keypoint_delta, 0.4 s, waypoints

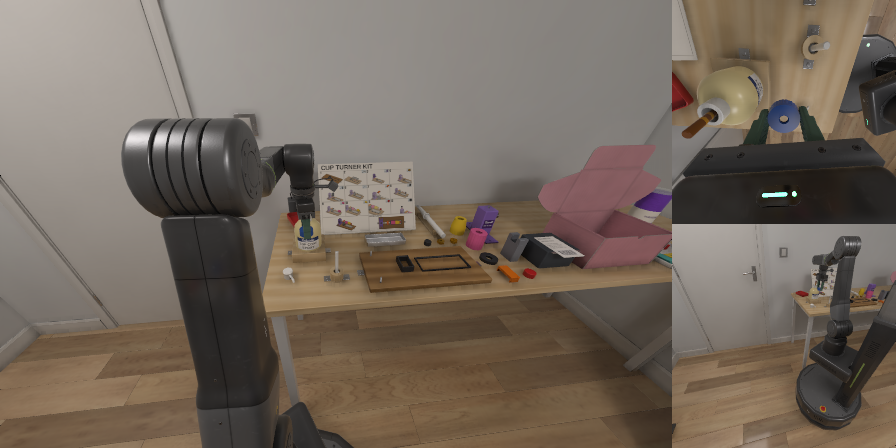R -94 379 591, 0 100 0, 25 1 -97, 42. Head -34 31. Camera 1319, 0 51 86, 100 0 0

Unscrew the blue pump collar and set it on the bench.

R501578477527500491475500509
